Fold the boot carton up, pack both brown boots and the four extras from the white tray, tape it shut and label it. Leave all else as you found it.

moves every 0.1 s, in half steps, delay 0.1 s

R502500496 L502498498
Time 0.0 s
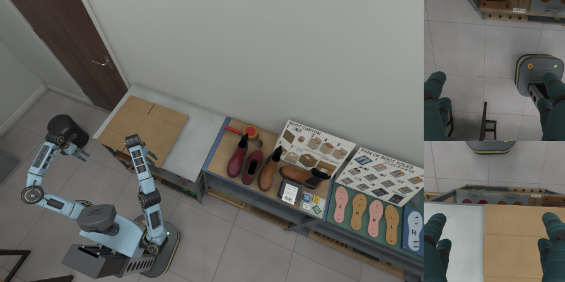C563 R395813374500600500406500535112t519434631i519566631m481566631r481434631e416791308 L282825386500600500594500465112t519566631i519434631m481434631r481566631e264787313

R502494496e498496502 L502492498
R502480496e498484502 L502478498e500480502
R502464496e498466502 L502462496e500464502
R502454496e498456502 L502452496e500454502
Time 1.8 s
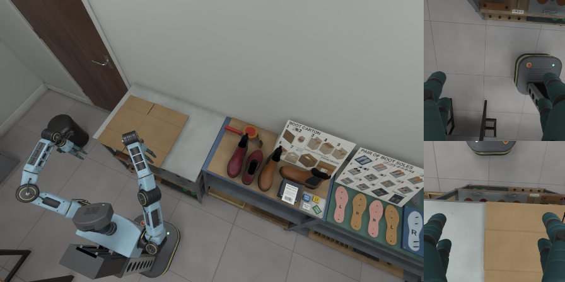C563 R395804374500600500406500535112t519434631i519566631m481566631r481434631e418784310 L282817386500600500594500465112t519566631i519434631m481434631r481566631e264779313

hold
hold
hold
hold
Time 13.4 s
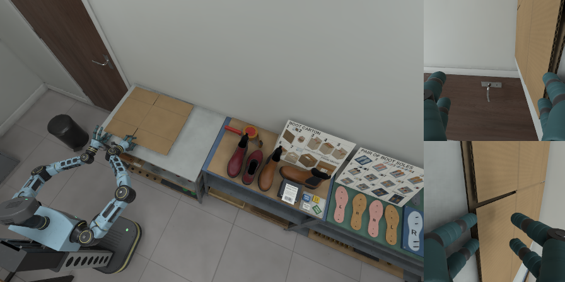C563 R353861428533557575523418552040t519472631i519528631m481528631r481472631e371821320 L302852443539489592504599510112t519566631i519434631m481434631r481566631e209860364

hold
R502498500 L500498500
R502498504t500501499r500501500 L500498504
R505500510 L503498508
R505500511500498500500 L505498510
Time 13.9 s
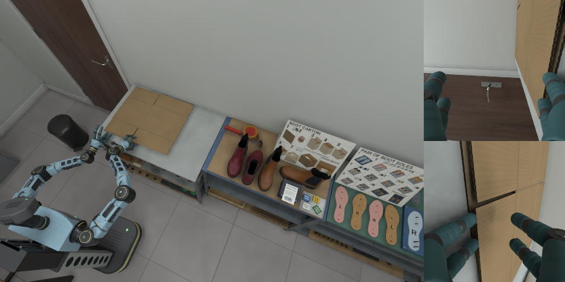C563 R353861429533557575523418552040t519472631i519528631m481528631r481471631e371822320 L302851444538489592504599510112t519566631i519434631m481434631r481566631e209859365

R505498511 L505498510
R505498511 L505500510
R505498511 L505500510500502500500
R505500511t500500501 L505498510
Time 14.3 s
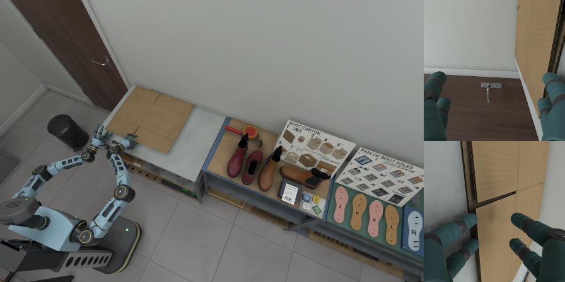C563 R354861432532557575522418553039t519472630i519528631m481528631r481472631e369822321 L303852446539489592504599510112t519566631i519434631m481434631r481566631e211859365

R505498511e487500509 L505498510
R505498511e489498505 L505498510
R505498511e487496507 L503498510
R507500511e487504509 L505498510
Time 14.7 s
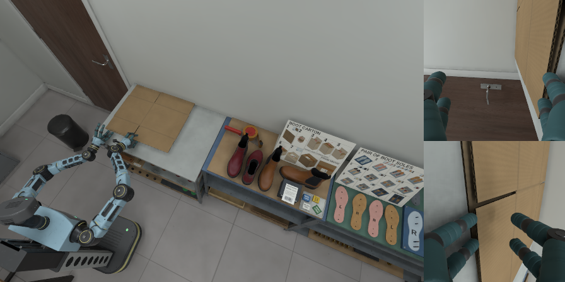C563 R355861434532557576522418553039t519472631i519528631m481528631r481472631e368822322 L304852448539489591504599510112t519566631i519434631m481434631r481566631e212859365

R507500511e487506509 L505498510
R507500511 L505500510
R507500511 L505500511
R500500498500500500500 L500498498
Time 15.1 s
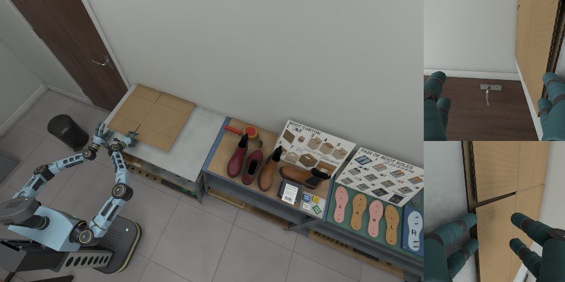C563 R356861436532557575523418553040t519471631i519528631m481528631r481470631e366822323 L304851450539489591504599510112t519566631i519434631m481434631r481566631e214858366

R500500496r500503500
hold
hold
R502498498
hold
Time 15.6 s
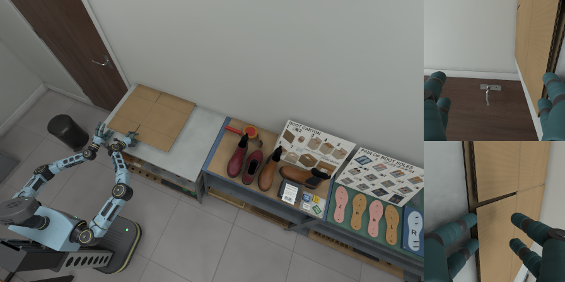C563 R355861435532558575523418553039t519472631i519528631m481528631r481472631e366822323 L304851449539489591504599510112t519566631i519434631m481434631r481566631e214859365

Rt500500499r500502499 L500500498
L500500500
R502498500 L500500502
R502498502 L503498506
R504498504 L503498510498500500500
R508498503 L505498513
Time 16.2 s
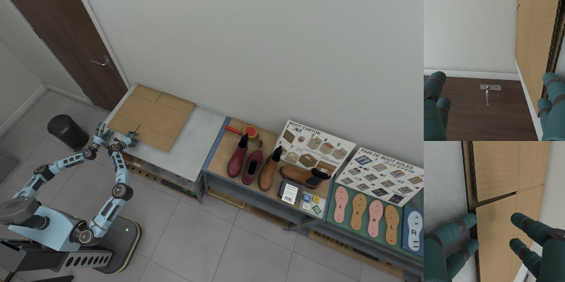C563 R356861436532558575523418553040t519471630i519528631m481528631r481471631e366822323 L305852450539489591504599510112t519566631i519434631m481434631r481566631e214858366

R514498502502502500500t500501501r500503500 L505500513
R524498501i500497499m500497499 L503500510
R536496500t500505499i500491498m500491498r500509499 L503500506
R546496499t500506499i500491498m500491498
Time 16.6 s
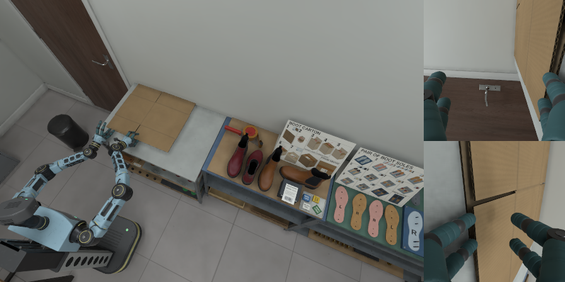C563 R357861436532558575523418553041t519470631i519526631m481526631r481469631e367822323 L305852452539490591504599509112t519566631i519434631m481434631r481566631e216858366

R554496498
R562498499
R571500502
R583500503
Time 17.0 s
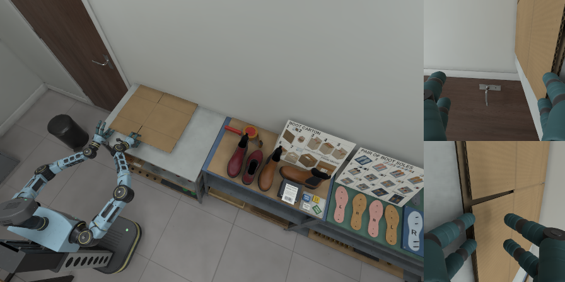C563 R363860433531559575524419554034t519469631i519519629m481519629r481468631e371823320 L305851452539490591504599509112t519566631i519434631m481434631r481566631e216858366

R593502506e520500484
R605502507
R613504506
R623506505
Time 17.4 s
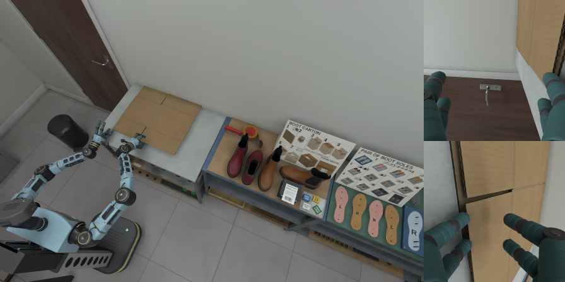C563 R373859431530560574525420555042t520461631i519519629m481519629r481460630e376822316 L304851451539489591505599509112t519566631i519434631m481434631r481566631e216858366

R629506502
R503510510500500500500e496498504
R472514519500500500500e485500514
Re480498520
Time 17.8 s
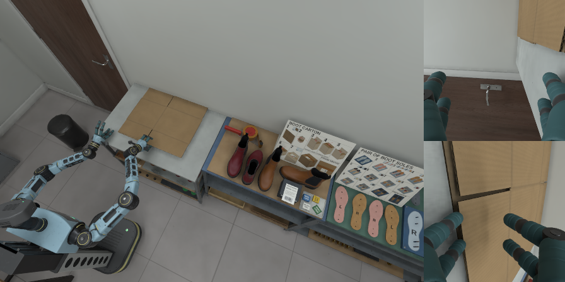C563 R382859427529563572527423557043t519460631i519519629m481519629r481459631e378822314 L305851451540490591504599509112t519566631i519434631m481434631r481566631e217858366

hold
hold
R496498515 L494500497
R495498507 L495498490
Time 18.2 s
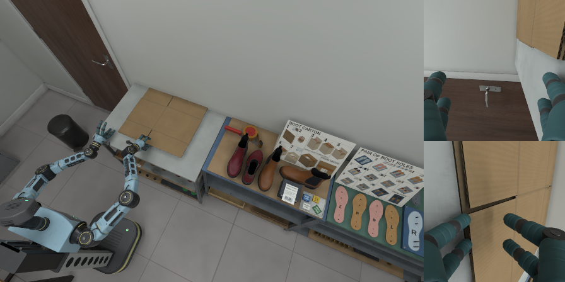C563 R379860428529564571526423558038t518464631i519519629m481519629r481463631e378821314 L306851452539490591504599509112t519566631i519434631m481434631r481566631e216858366

R494496497 L496494478
R492494485 L499490468
R497494470508502497500 L515486452
R507492457t500506499i500498500m500498500r500511498 L536484440502502500500
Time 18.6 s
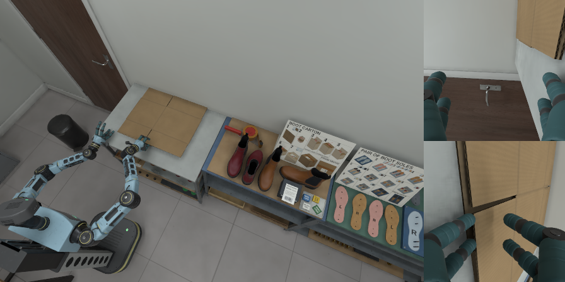C563 R378860426529562572526422557030t519473630i519519629m481519629r481472631e381821311 L305850448539490591504600509112t519566631i519434631m481434631r481566631e214859365

R522490447506502497500t500505500i500497500m500497500r500509499 L565484431e540508498
R534490444506502497500t500496501i500510502m500510502r500495501 L591486426504504498500e564506497
R543492449506502497500t500495501 L603490427e582506495
R532494464 L577496447
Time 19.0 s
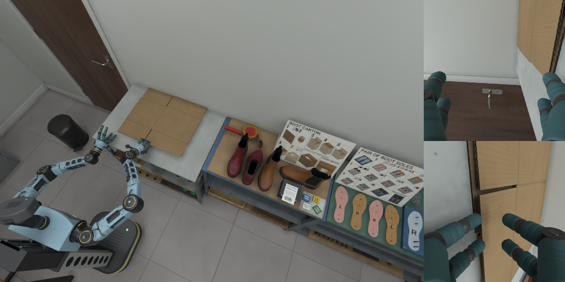C563 R382858418531559574525419554030t519475631i519521630m481521630r481478630e388821302 L317848437541489591505599510112t519566631i519434631m481434631r481566631e223860365

L539498472502502500500
hold
hold
hold
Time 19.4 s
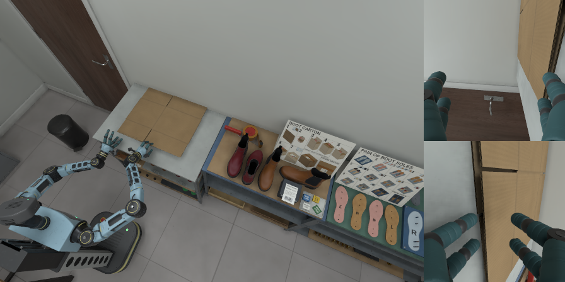C563 R385858414532558575525419553039t519472631i519528631m481528631r481473631e389821300 L324848432541488590505599511112t519566631i519434631m481434631r481566631e227861364

hold
R495498494496500502500 L483498508
R495498490492500503500 L475498515
R508494477 L507496493
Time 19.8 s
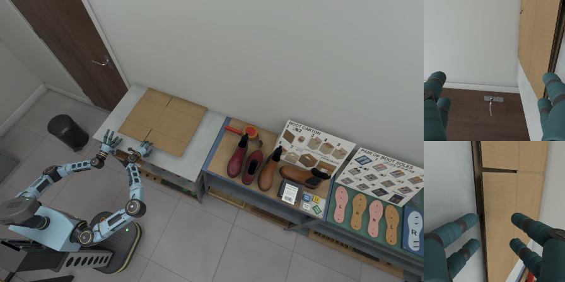C563 R385858414532559574525419554040t519472631i519528631m481528631r481472631e389820300 L323848433542488590505599511112t519566631i519434631m481434631r481566631e225861365

R526492463498502498500 L556494462500502500500
R543492453502502498500 L598494435502504500500e585498485
R549492448504502498500 L611494428e596494479
R543492453506502495500 L603494432502504500500e592490476
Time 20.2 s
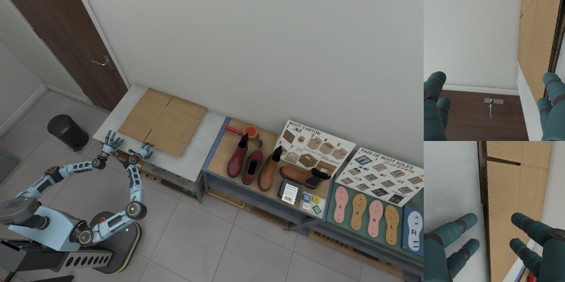C563 R390857408532560573525420554040t519472631i519528631m481528631r481472631e393821293 L333847427543487590505599511112t519566631i519434631m481434631r481566631e237861362

R536492460 L588494440502504498500e582492473
R525492471 L565494455e562492477
R516494480502500498500 L545496467e544492483
R509496489 L522498482
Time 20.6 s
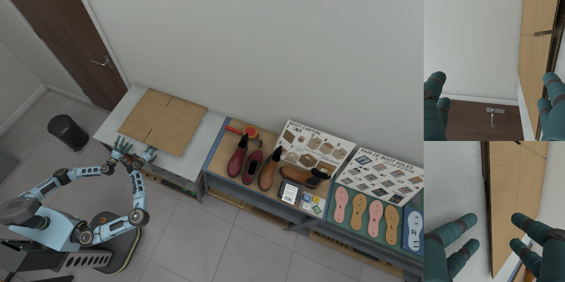C563 R396856402534558574524418553040t519472631i519528631m481528631r481472631e396821286 L348847417544486589506599512112t519566631i519434631m481434631r481566631e248859358

hold
hold
hold
hold
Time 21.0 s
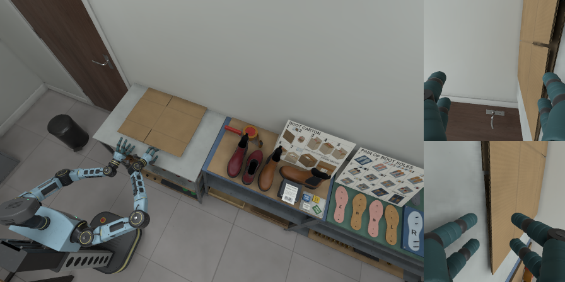C563 R397856401534557574524418552040t519472631i519528631m481528631r481472631e396821285 L350847416544486589506599512112t519566631i519434631m481434631r481566631e250859358

hold
R496496498
L496498500
hold
R496498498
L496498498
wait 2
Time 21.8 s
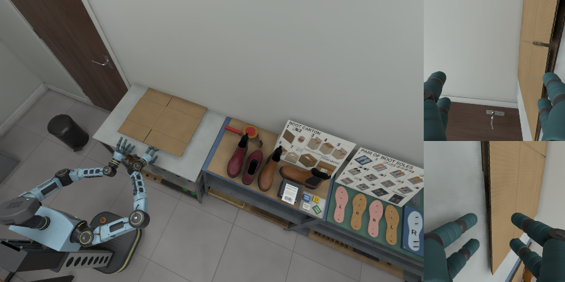C563 R397856401534557574524418552040t519472631i519528631m481528631r481472631e396821285 L350847416544486589506599512112t519566631i519434631m481434631r481566631e249859358

B500496500
B501485501
B503470502
B504457502
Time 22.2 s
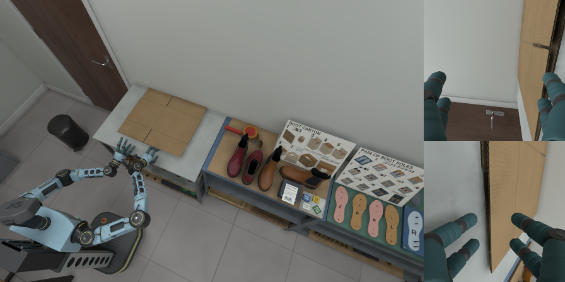C563 R401855400534557574523418552040t519472631i519528631m481528631r481472631e402821284 L354846415544486589507599512112t519566631i519434631m481434631r481566631e255859356

B504452501
B503455501
B503465501
B502480501
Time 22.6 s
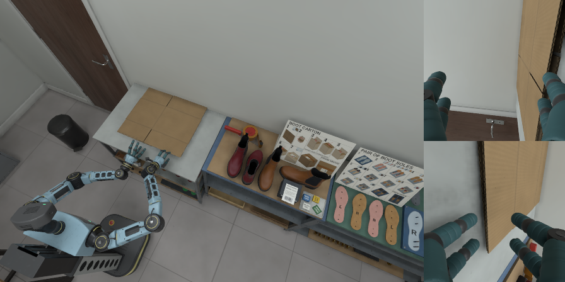C563 R421856395533557575524418552040t519472631i519528631m481528631r481472631e420821280 L374847409544486589506599512112t519566631i519434631m481434631r481566631e273859352

hold
hold
hold
hold
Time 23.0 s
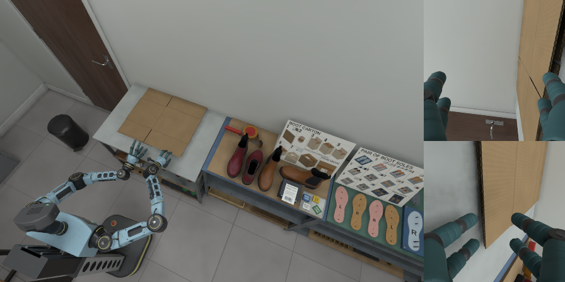C563 R420855395534557575523418552040t519472631i519528631m481528631r481472631e421821280 L373847410544486589507599512112t519566631i519434631m481434631r481566631e274859351

hold
hold
hold
hold
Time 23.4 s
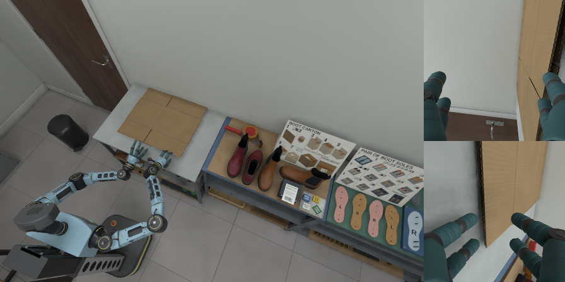C563 R421856395534557575523418552040t519472631i519528631m481528631r481472631e421821280 L374847410544486589506599512112t519566631i519434631m481434631r481566631e274859351

R496500504 L496502502
R497504510 L497506510
R496506519 L496512521500498500500
R495508525500498500500 L495516529
